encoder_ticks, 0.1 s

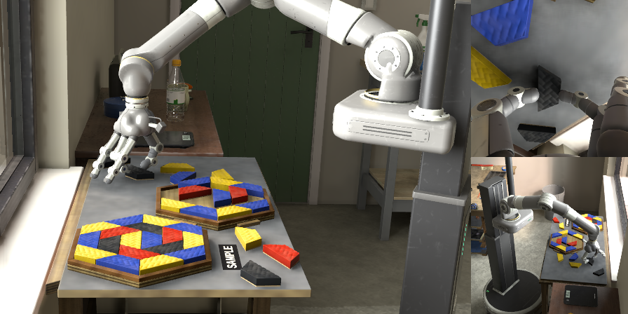R joints 6 63 34 79 -56 60 -48, 688 164 869, 0 0 -100, 32 95 0, 34, tips 0 -30 158, 30 120 161, 0 26 159, -30 117 163. Torso joints 836. Base. Camera -270 1809 1465, 36 -89 -28, -92 -39 5
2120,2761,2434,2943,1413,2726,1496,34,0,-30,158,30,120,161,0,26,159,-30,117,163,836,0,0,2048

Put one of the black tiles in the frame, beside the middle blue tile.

2124,2741,2439,2955,1419,2735,1493,19,0,-28,157,30,118,162,0,25,159,-30,114,166,836,0,0,2048
